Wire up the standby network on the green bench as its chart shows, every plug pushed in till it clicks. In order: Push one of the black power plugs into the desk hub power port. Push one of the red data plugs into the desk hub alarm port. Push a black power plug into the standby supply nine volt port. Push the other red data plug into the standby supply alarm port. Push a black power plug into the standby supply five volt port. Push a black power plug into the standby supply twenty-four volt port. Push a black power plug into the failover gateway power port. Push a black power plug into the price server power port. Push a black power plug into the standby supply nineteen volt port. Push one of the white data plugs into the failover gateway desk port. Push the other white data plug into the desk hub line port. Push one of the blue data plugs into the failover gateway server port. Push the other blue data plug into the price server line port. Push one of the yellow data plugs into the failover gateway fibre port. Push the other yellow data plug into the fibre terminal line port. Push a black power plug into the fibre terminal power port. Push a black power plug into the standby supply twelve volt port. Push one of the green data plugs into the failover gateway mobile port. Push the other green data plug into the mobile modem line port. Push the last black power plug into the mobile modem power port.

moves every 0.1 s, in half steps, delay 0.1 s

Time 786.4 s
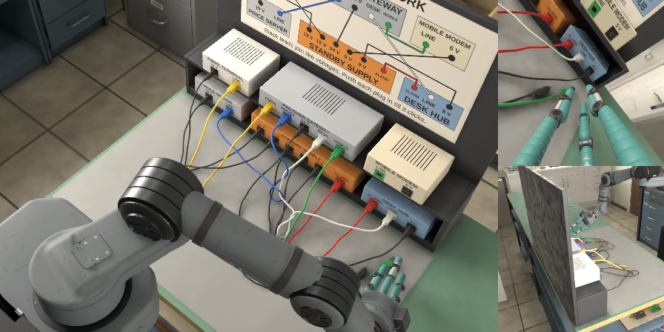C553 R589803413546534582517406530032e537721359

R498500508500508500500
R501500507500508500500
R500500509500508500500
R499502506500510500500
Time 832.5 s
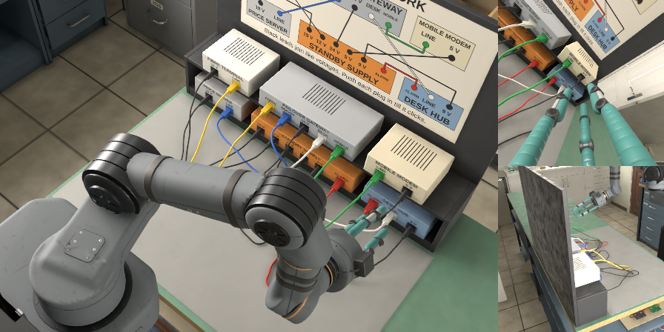C553 R568762414561536571523407527040e517676365

R462484454
R480490476
R493498492
hold
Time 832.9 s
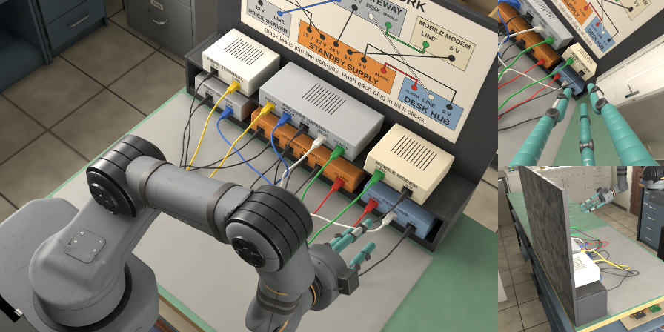C553 R563759408560535571523406527040e513674359

hold
hold
hold
hold
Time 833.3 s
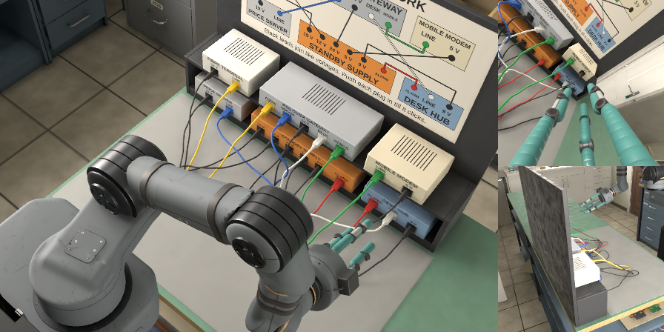C553 R563759408560535572523406527040e513674359

hold
hold
hold
hold
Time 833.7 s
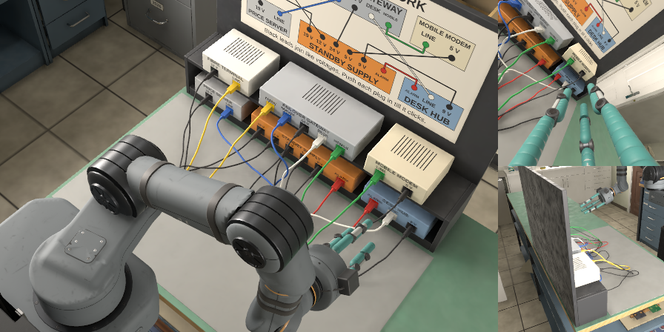C553 R563759408560535572523406527040e513674358

done
